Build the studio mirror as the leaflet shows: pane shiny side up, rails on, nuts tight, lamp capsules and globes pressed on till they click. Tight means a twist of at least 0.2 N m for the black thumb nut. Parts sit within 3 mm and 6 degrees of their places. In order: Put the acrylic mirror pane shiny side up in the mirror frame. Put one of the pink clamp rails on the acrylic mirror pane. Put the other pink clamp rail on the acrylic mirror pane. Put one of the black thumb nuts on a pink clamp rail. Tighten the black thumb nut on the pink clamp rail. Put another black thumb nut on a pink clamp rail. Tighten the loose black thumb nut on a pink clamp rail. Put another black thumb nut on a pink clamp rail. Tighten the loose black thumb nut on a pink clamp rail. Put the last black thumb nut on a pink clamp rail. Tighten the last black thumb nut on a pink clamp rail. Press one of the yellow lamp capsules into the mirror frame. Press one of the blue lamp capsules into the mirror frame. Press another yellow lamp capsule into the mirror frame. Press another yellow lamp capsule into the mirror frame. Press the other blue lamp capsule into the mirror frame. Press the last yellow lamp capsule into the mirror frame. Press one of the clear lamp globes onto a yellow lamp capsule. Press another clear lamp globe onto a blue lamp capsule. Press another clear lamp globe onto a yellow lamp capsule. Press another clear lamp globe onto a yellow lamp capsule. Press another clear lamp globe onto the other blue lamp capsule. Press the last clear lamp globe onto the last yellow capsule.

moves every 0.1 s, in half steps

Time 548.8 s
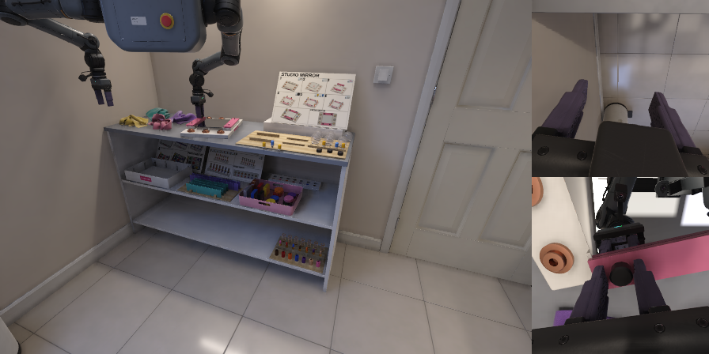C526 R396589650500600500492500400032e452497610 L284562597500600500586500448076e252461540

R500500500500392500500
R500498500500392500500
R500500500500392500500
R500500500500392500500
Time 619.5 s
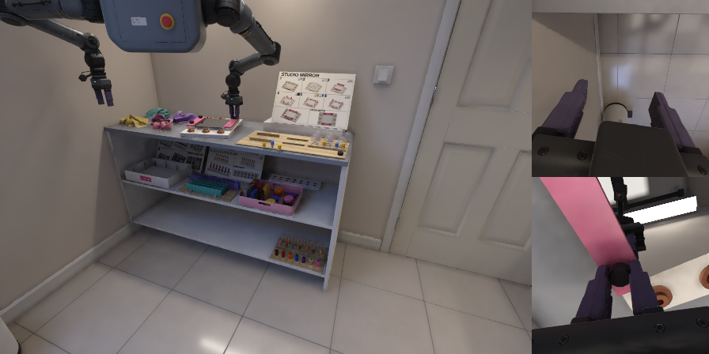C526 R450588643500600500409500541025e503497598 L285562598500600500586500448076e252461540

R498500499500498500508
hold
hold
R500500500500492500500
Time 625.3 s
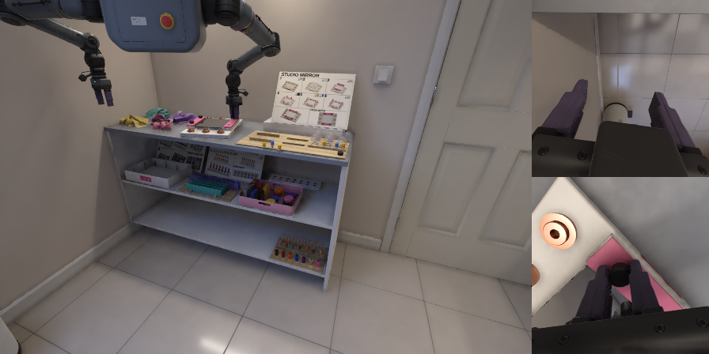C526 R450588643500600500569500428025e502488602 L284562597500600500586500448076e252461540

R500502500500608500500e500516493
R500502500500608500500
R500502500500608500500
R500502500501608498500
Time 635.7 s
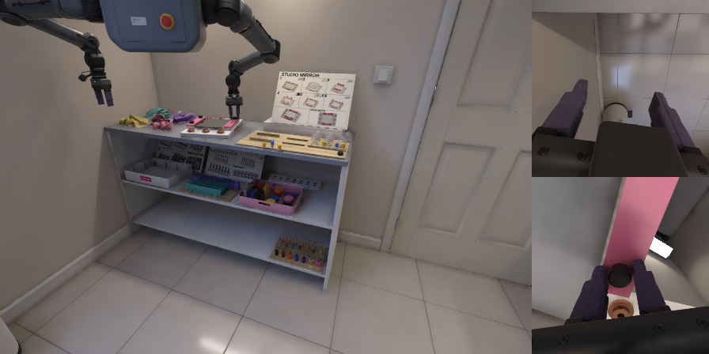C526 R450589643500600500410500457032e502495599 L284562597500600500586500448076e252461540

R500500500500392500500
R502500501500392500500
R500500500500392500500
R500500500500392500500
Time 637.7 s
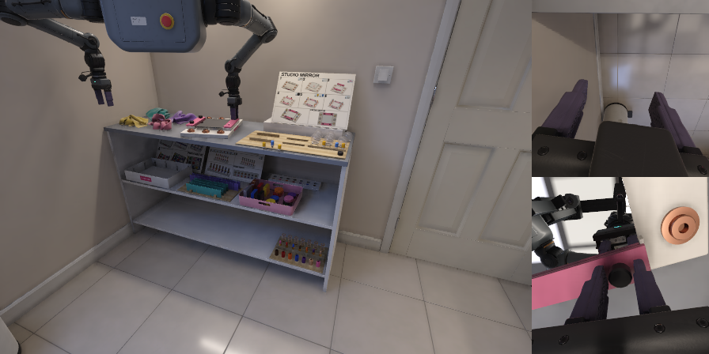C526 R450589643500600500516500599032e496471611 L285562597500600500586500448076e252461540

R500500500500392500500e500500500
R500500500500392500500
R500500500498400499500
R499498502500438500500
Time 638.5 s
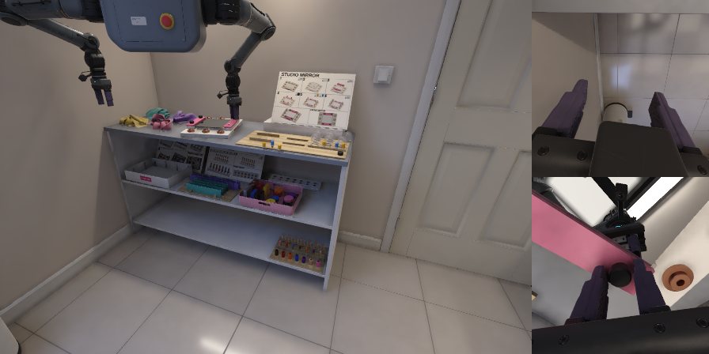C526 R450589643500600500440500580032e494468612 L284562597500600500586500448076e252461540

hold
hold
hold
hold
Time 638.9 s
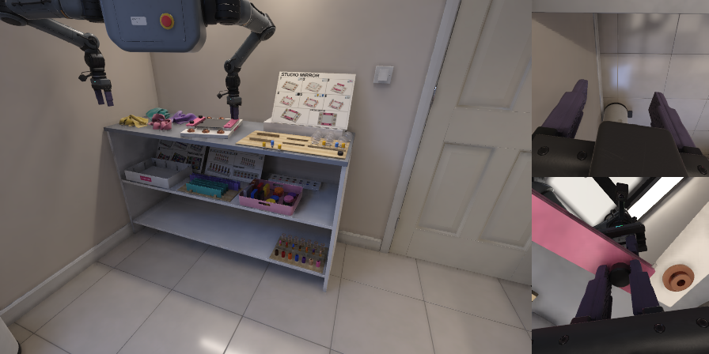C526 R450589643500600500441501580025e494468612 L285562597500600500586500448076e252461540

R500500500502508501500
R500500500502546501500
R500502500500586500500
R500502500500604500500
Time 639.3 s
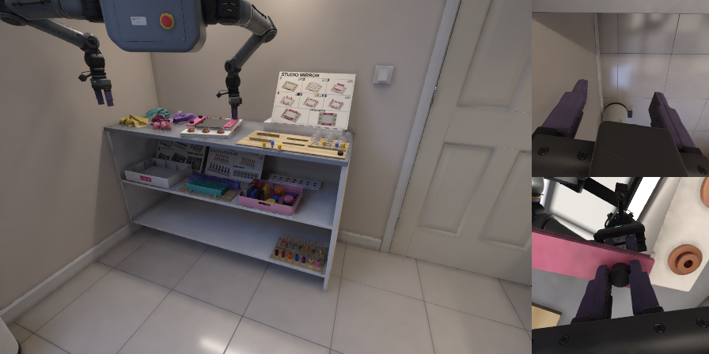C526 R450589643500600500471500596024e496471611 L284562597500600500586500448076e252461540

R500502500500608500500
R500502500502608501500
R500502500500608500500
R500502500501608498500
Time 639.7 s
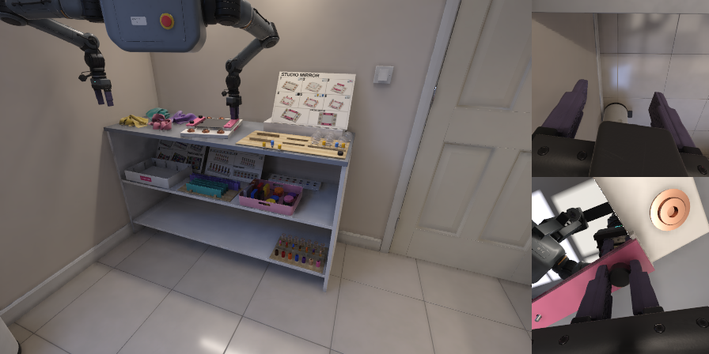C526 R450589643500600500559500581024e499477608 L284562597500600500586500448076e252461540

R500502500501608498500
R500502500501608498500
R500502500501608498500
R500502500501608498500
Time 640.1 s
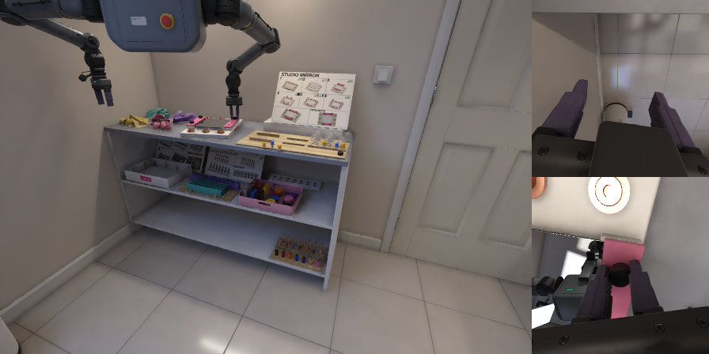C526 R450589643500600500598500522024e501483605 L285562597500600500586500448076e252461540

R500502500501608498500
R500502500501608498500e500518493
R500502500500608500500
R500502500500606500500
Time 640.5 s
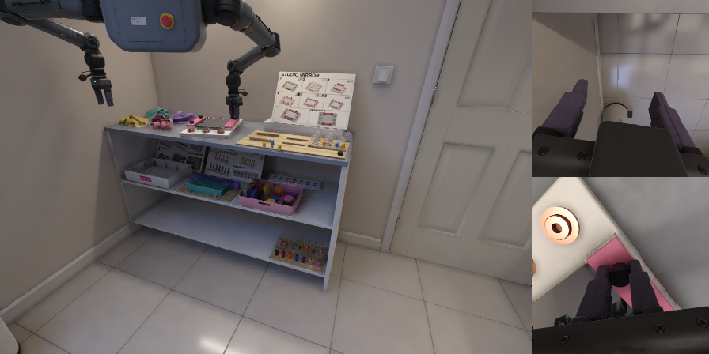C526 R450589643500600500576500435024e502487602 L284562597500600500586500448076e252461540

R500500500500606500500
R500500500500608500500
R500500500500608500500
R500500500500608500500
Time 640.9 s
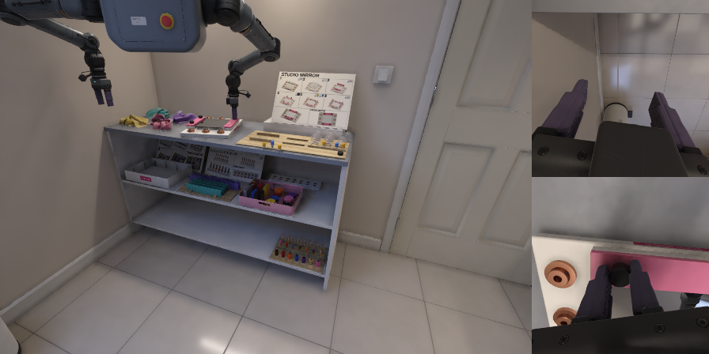C526 R450589643500600500505500400024e503493600 L284562597500600500586500448076e252461540

R500500500500608500500e497516493
R500500500500608500500
R500500500500608500500e499500502
R498500499500608500500
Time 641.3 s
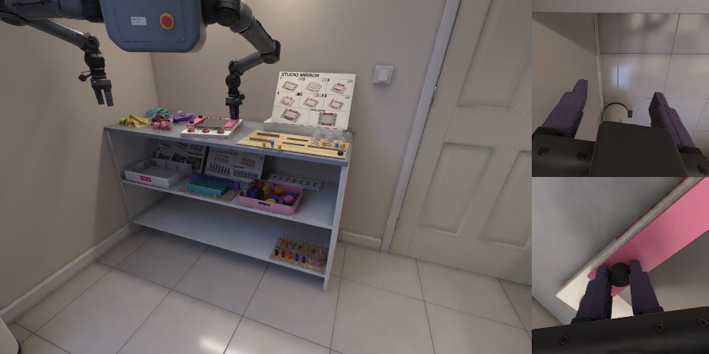C526 R450589643500600500430500429024e503495599 L284562597500600500586500448076e252461540

R498500499500608500500e499498502
R498500499500608500500
R498500499500606500500e499494504
R498500499500608500500
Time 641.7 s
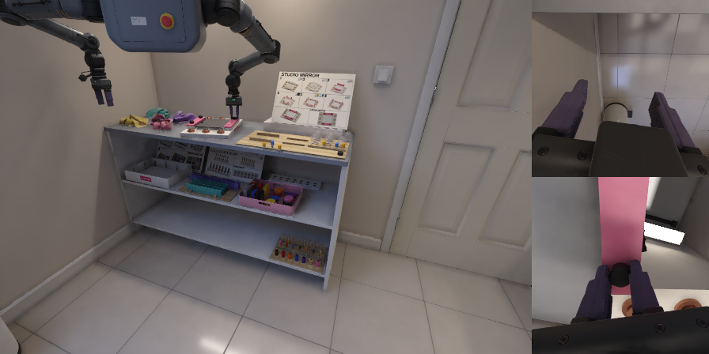C526 R450589643500600500400500493024e502495599 L285562597500600500586500448076e252461540

R498500499500600500500
R498500499500562500500
R498500499500522500500
hold
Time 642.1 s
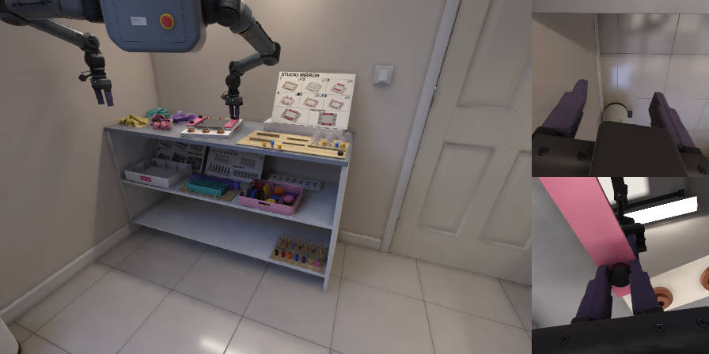C526 R450589643500600500409500541024e502497598 L285562598500600500586500448076e252461540

hold
R498500499500498500510
R498500499500498500508
hold
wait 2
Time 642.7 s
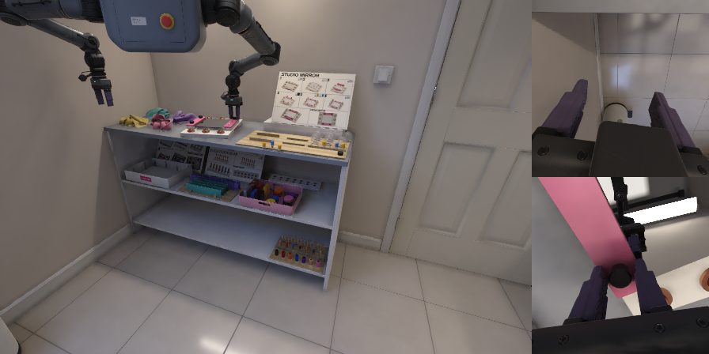C526 R450589643500600500408500540034e502497598 L284562597500600500586500448076e252461540

hold
R502500501500494500500
R500500500500456500500e501486508
R500498500500414500500
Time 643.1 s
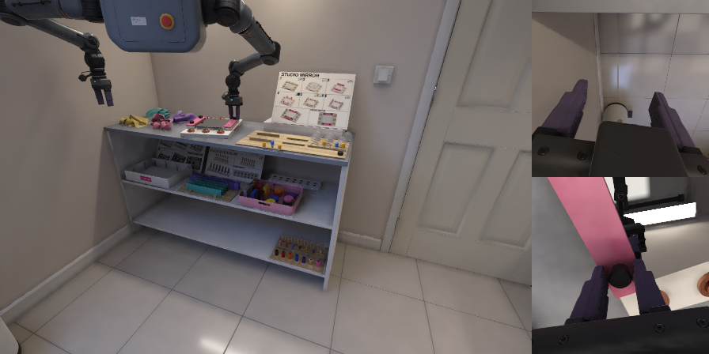C526 R450589643500600500404500526032e502496598 L284562597500600500586500448076e252461540

R502498501500396500500
R502500501500392500500
R500500500498392499500
R500500500498392499500e497474515
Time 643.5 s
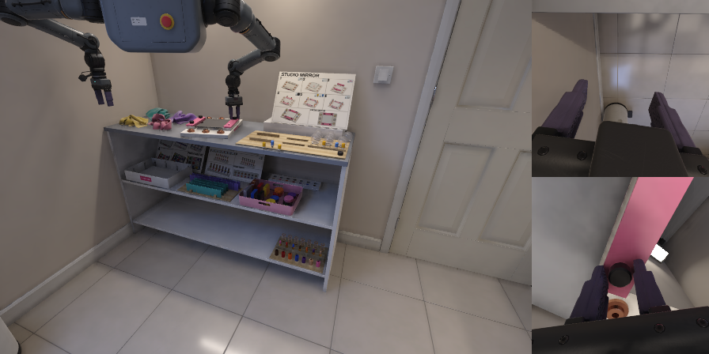C526 R450589643500600500410500457032e502492600 L284562597500600500586500448076e252461540

R500500500500392500500
R500500500500392500500
R500500497500392500500
R500500500499392502500
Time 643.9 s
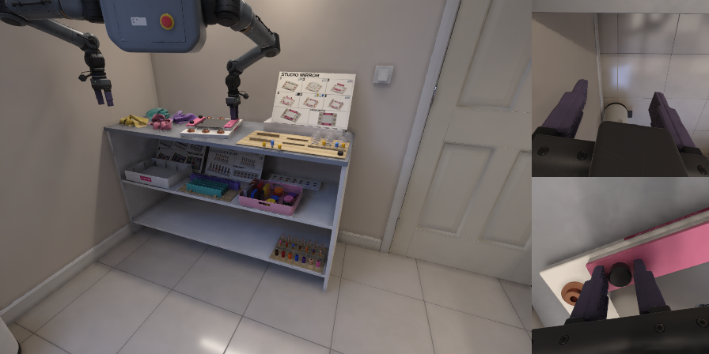C526 R450589643500600500470500405032e502487603 L284562597500600500586500448076e252462540

R502500501498392499500e494474513
R499500502500394500500
R497500500500392500500
R501500498500392500500e494474513
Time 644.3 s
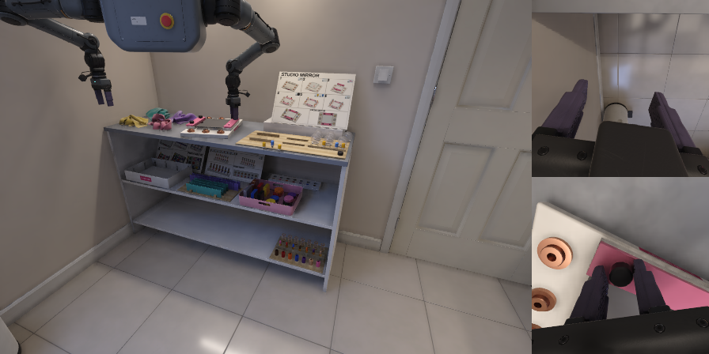C526 R450589643500600500558500419032e501482606 L284562597500600500586500448076e252461540

R503498500500392500500
R502498501500392500500
R498500499500392500500
R498500499499392502500e487470515
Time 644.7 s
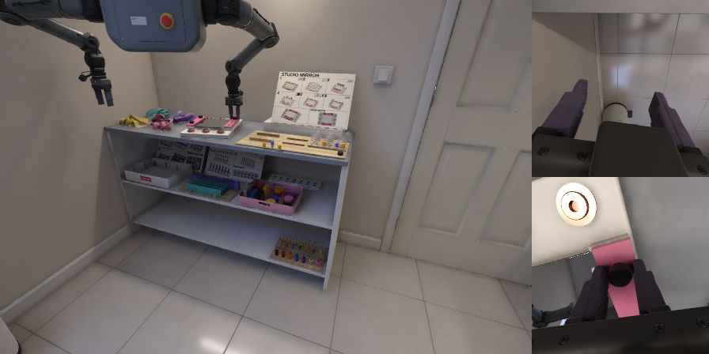C526 R450589643500600500597500477032e499477608 L285562597500600500586500448076e252461540

R500500500500392500500
R502500501500394500500
R500500500500394500500e494488505
R500500500500394500500e499492502
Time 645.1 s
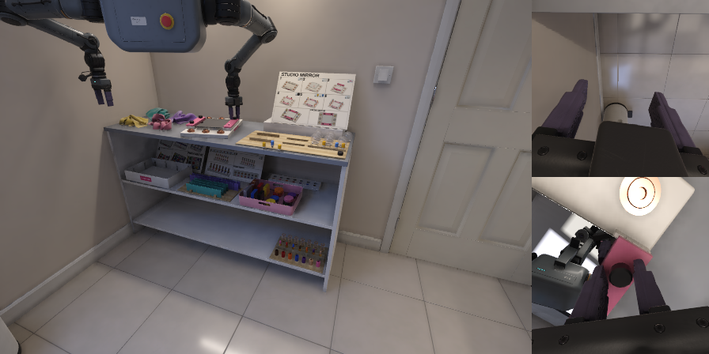C526 R450589643500600500583500556032e496471611 L284562597500600500586500448076e252461540

R501500498500392500500e500502500
R500500500500392500500e500502500
R502500501500392500500e499496502
R500500500498392499500e501504498
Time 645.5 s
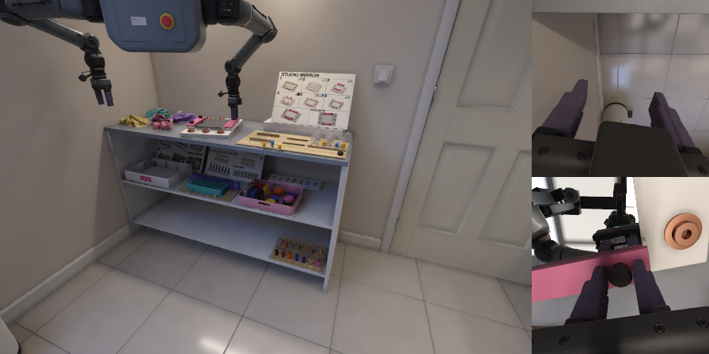C526 R450589643500600500506500600032e496471611 L284562597500600500586500448076e252461540

R499498502498392499500
R500500500499400502500
R500500500499438502500
R501500498500478500500
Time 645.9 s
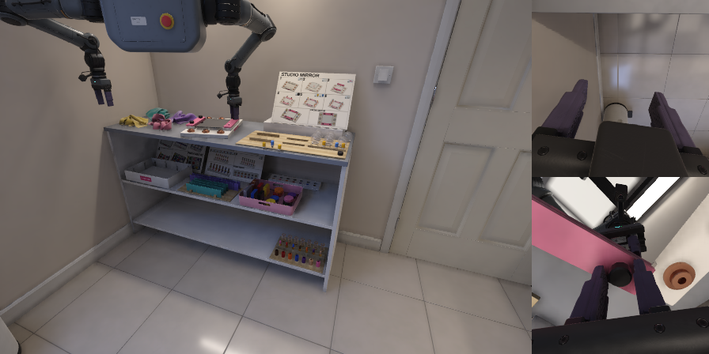C526 R450589643500600500442500581032e495469612 L285562597500600500586500448076e252461540

hold
R500500500500500500467
hold
hold
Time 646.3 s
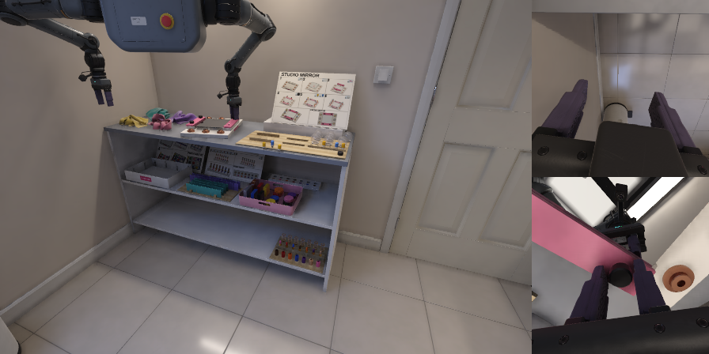C526 R450589643500600500440500580030e495469612 L284562597500600500586500448076e252461540

hold
hold
hold
R500500500500508500500
